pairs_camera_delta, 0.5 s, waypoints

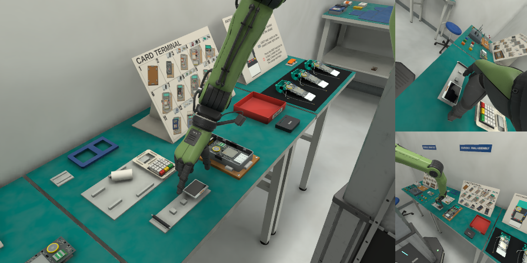R -10 123 825, 0 82 58, -63 45 -63, 71, tips 15 -11 123, 16 105 124, 6 44 77, -10 40 66. Base. Camera 1443, 0 -82 -57

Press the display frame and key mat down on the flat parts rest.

position x=-20 y=-16 z=+15 rotation rx=+0.0 ry=+0.0 rz=+0.2 grip=-19 thumb thumb_x=+0 thumb_y=+16 thumb_z=+3 index index_x=-1 index_y=-17 index_z=+4 middle middle_x=+0 middle_y=+0 middle_z=-4 ring ring_x=+0 ring_y=+1 ring_z=-1 | base forward=+0 left=+0 turn_left=+0.0
